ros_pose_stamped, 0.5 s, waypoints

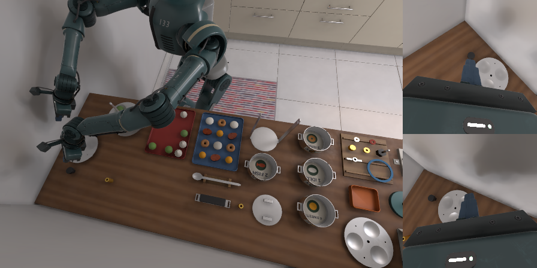R 694 8 152, 70 -9 -71, -14 -99 -2, 0. L 721 211 152, 70 -9 -71, -13 -99 0, 0. Base. Camera 337 683 833, -16 -34 -93, -83 55 -6
right_pose: {position: {x: 0.6936, y: 0.0082, z: 0.1516}, orientation: {x: 0.922, y: -0.067, z: 0.381, w: 0.019}}
right_gripper: {position: 0.0000}
left_pose: {position: {x: 0.7211, y: 0.2114, z: 0.1516}, orientation: {x: 0.921, y: -0.061, z: 0.383, w: 0.023}}
left_gripper: {position: 0.0000}
base: {forward: 0.0000, left: 0.0000, turn_left: 0.000}

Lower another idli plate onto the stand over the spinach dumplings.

right_pose: {position: {x: 0.6928, y: 0.0088, z: 0.1523}, orientation: {x: 0.923, y: -0.065, z: 0.379, w: 0.019}}
right_gripper: {position: 0.0002}
left_pose: {position: {x: 0.7199, y: 0.2124, z: 0.1522}, orientation: {x: 0.921, y: -0.061, z: 0.383, w: 0.023}}
base: {forward: 0.0057, left: -0.0087, turn_left: -0.017}
